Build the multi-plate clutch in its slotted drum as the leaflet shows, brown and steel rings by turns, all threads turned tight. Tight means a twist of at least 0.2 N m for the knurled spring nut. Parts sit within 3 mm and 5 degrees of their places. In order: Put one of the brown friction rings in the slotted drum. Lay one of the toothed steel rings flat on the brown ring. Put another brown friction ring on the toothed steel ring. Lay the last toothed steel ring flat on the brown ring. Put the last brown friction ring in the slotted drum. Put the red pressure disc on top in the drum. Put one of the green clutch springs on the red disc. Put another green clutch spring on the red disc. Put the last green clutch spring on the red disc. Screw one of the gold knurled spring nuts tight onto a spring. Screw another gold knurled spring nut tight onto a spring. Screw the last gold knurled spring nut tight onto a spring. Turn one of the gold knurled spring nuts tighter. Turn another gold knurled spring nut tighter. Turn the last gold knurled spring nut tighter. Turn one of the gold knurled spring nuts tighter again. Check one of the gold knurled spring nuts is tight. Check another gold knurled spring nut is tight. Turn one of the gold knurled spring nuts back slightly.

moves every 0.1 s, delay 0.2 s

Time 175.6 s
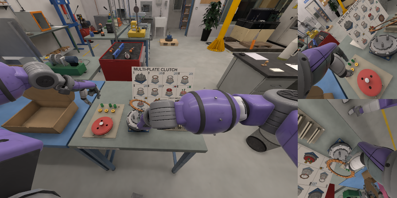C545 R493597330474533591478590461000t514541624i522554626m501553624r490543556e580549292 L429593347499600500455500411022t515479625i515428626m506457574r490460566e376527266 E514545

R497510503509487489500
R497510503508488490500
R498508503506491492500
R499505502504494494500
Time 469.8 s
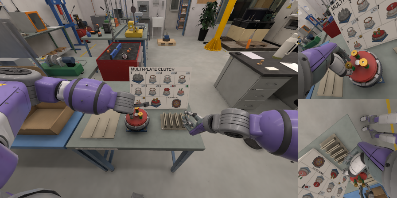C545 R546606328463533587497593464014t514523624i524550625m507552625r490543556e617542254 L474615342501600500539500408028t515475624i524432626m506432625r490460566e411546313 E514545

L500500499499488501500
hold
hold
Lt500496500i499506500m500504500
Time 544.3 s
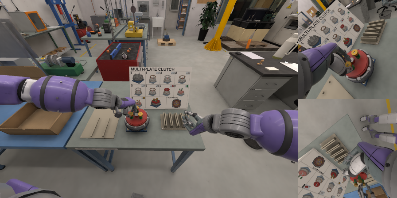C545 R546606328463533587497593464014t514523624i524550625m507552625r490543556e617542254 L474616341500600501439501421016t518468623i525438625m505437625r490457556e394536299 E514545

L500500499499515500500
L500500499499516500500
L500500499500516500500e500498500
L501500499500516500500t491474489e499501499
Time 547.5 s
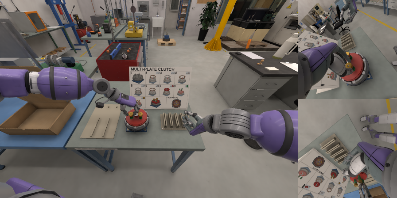C545 R546606328463533587497593464014t514523624i524550625m507552625r490543556e617542254 L474614341500600500401500483024t516473624i523436625m505432625r490457556e396535301 E514545

L505490499500469500500i500497500r500501506
L506492500500469500500r500501505
L508494501500466500500r500501504
L511497500500462500500
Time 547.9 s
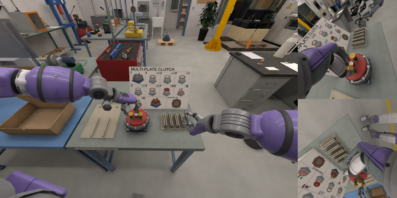C545 R546606328463533587497593464014t514523624i524550625m507552625r490543556e617542254 L475610341500600500417499444033t515477624i523430625m506430625r490459563e393532299 E514545

L514499501500458499500
L516499501501456500500e531510529
L516500501501454500500e542509534
L516500500501454500500e548510534
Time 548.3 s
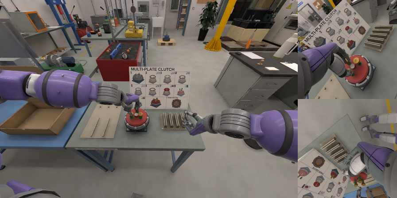C545 R546606328463533587497593464014t514523624i524550625m507552625r490543556e617542254 L480608341500600499458499409033t515477624i523430625m506430625r490460565e397536303 E514545

L514502500500454501500e551513531
L511505499499454501500e552516526
L507508499499457501500e546517518
L504511499500462501500e537518511
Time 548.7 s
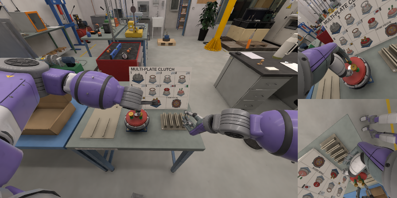C545 R546606328463533587497593464014t514523624i524550625m507552625r490543556e617542254 L486609341501600500522500402033t515477624i523430625m506430625r490460565e415541316 E514545

L502512499500471501500e527516506
L500513499499481501500e517513503
L500511500499490501500
L500507500500496500500
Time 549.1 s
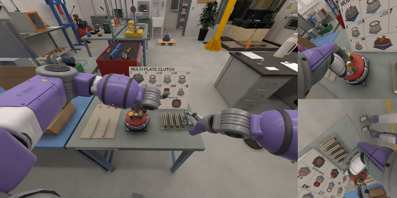C545 R546606328463533587497593464014t514523624i524550625m507552625r490543556e617542254 L487613341501600500565500424033t515477624i523430625m506430625r490460565e430548321 E514545

L500504500
hold
hold
hold
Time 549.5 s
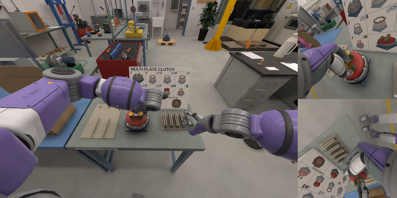C545 R546606328463533587497593464014t514523624i524550625m507552625r490543556e617542254 L487616341500600500570500428033t515477624i523430625m506430625r490460565e432550321 E514545

Lt500495500i500504500m500505500
hold
Lt500495500i500504500m500505500
Lt500495500i500504500m500505500
Lt500496500i500504500m500505500
Lt500501500m500500499
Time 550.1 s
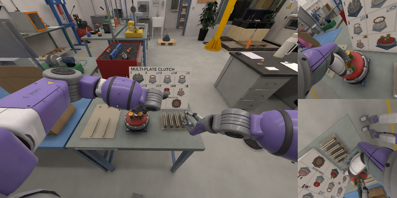C545 R546606328463533587497593464014t514523624i524550625m507552625r490543556e617542254 L487616341500600500570500428023t515472624i523434625m506435626r490460565e432550321 E514545

Lt501489497i499504499m500506497
Lt502476492i499509497m499511495r500500497
Lt503475491i499510496m499512495
L500500500t503478492i499509497r500500497
L500500500500504500500t503478492i498510497r500500497
L500500500500511500500
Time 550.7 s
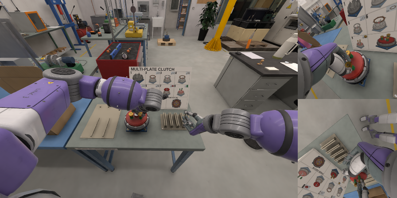C545 R546606328463533587497593464014t514523624i524550625m507552625r490543556e617542254 L487616341500600500570500428018t515469624i524437625m506437625r490460563e432550321 E514545

L500500500500516500500m500512496r500500497
L500500500500517500500
L501500500500517500500t500479493r500499497
L502500500500517500500e489492498
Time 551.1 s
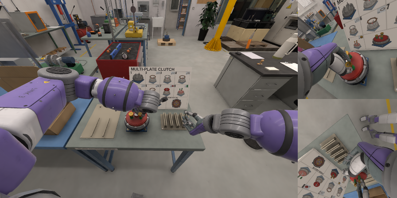C545 R546606328463533587497593464014t514523624i524550625m507552625r490543556e617542254 L487616341500600500557500418018t517469624i523436625m505437625r490460559e430549321 E514545

L502500500500518500500t498475491i499513496m500512495r500499498
L502500500500518500500t497472489i498514495m500513494r500499499
L502500500500518499500t496470487i498516494m500514493
L502500500500518499500r500499499
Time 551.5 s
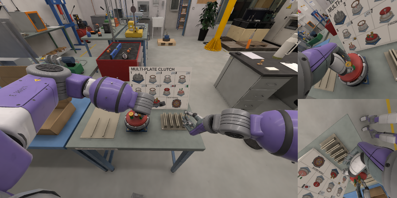C545 R546606328463533587497593464014t514523624i524550625m507552625r490543556e617542254 L487616341499600500536500407017t520469624i524436625m505439625r490458557e425546319 E514545

L502500500500519499500t493471487i498517494m501513494
L502500500500518500500e486492494
L503500500500519500500t490472487
L501500499499519500500
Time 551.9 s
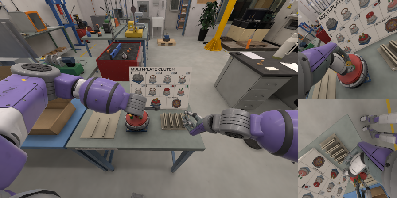C545 R546606328463533587497593464014t514523624i524550625m507552625r490543556e617542254 L487616341500600500512500401015t523467624i523436625m505439625r490457556e419545317 E514545

L500500499499514499500t488472488i499514495m500515493
L500500499500507499500
Lt486473488
Lt485473487
